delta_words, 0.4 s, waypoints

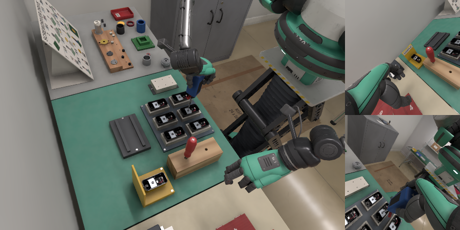R 148 587 594, 5 99 10, 68 -11 73, 36, tips 13 21 124, 22 71 125, 4 73 125, -13 65 122, -27 67 109. L 252 573 237, 0 100 3, 98 0 20, 54, tips 15 -12 124, 23 -81 125, 6 -81 126, -10 -40 66, -21 -40 59. Base. Camera 1584, 9 80 59, 99 -11 0

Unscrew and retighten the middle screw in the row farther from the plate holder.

R left 1 down 1 tipaway 1 ccw 3 close 15t504542483i498477492m500485495r501499500l500500500 L left 1 away 1 open 1t500501500i500500500l500500500 B500500500
